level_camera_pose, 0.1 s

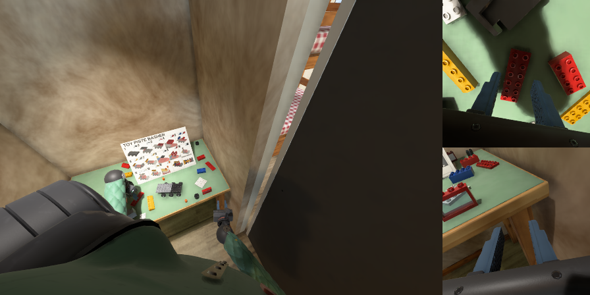R 4 919 413, -8 33 94, 100 5 6, 35. L -544 858 422, 0 100 0, -96 0 29, 42. Base. Head 25 45. Camera 912, 0 71 70, 100 0 0
R501730353492533594600505506035 L364714356500600500404500529042 B500500500 E500500

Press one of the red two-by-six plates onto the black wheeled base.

L364716355 E499500
